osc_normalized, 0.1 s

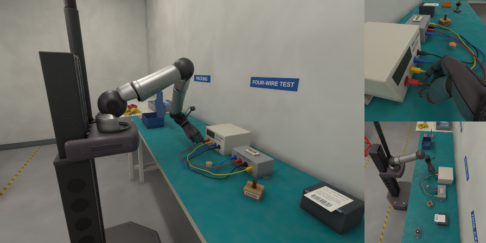R 552 105 40, 60 -5 -80, -9 -100 0, 9, tips 14 30 124, 15 65 125, 7 44 73, -10 41 63, -22 40 56. Base. Camera 46 -779 444, 38 89 -27, 92 -39 1

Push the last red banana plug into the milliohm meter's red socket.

[0.000, 0.000, 0.000, 0.000, 0.000, 0.000, 0.79, 0.000, 0.000, 0.000, 0.000, 0.000, 0.000, 0.000, 0.000, 0.000, 0.000, -0.006, 0.001, 0.000, 0.000, 0.007, 0.000, 0.000, 0.000]
